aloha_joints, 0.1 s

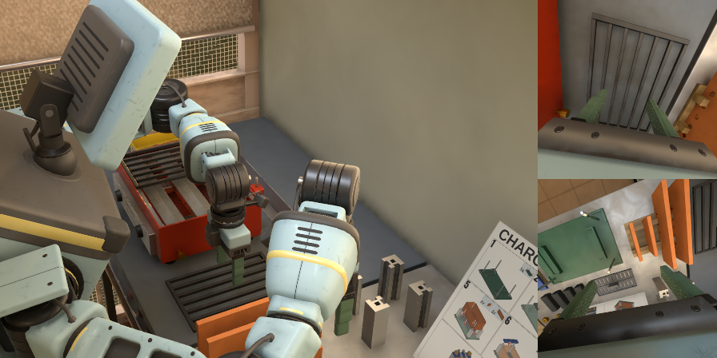R joints 130 56 -70 104 -78 115 -129, 477 -318 242, 0 0 -100, 0 100 0, 110. L joints 127 18 -97 107 94 -83 -86, 434 21 61, -1 0 -100, 9 -100 0, 70. Torso joints 344. Base. Camera 107 -1007 943, 32 79 -53, 93 -37 0
[2.211, 0.313, -1.691, 1.871, 1.638, -1.457, -1.503, 0.63, 2.260, 0.984, -1.216, 1.810, -1.368, 2.006, -2.256, 1.00, 0.344, 0.000, 0.000, 0.000]

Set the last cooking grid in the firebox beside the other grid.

[2.162, 0.308, -1.730, 1.865, 1.578, -1.418, -1.498, 0.63, 2.257, 0.985, -1.217, 1.812, -1.369, 2.003, -2.257, 1.00, 0.345, 0.000, 0.000, 0.000]
